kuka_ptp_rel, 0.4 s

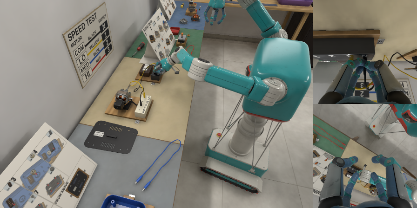R joints 135 32 -72 59 124 -115 -24, 415 -37 385, 0 0 -100, 0 100 0, 46, tips 0 -30 124, 30 0 123, 0 30 123, -30 0 123. L joints 104 35 -98 76 61 -64 43, 685 134 70, 69 16 -71, -64 59 -49, 2, tips 0 2 120, 6 0 122, 0 -13 121, -12 0 121. Torso joints 305. Base. Camera 215 1066 823, 32 -63 -71, -90 -44 -1

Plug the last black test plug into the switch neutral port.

R: PTP_REL {A1 0.10, A2 0.11, A3 0.06, A4 0.17, A5 0.09, A6 -0.02, A7 0.15}
R: GRIP(46.5)
L: PTP_REL {A1 1.41, A2 0.34, A3 -0.96, A4 0.37, A5 1.34, A6 0.26, A7 -0.02}
L: GRIP(6.2)
L: SET_thumb({thumb_x 0.0, thumb_y 20.8, thumb_z 13.7})
L: SET_index({index_x 32.3, index_y 0.0, index_z 25.7})
L: SET_middle({middle_x 0.0, middle_y -28.5, middle_z 19.0})
L: SET_ring({ring_x -28.6, ring_y 0.0, ring_z 19.2})
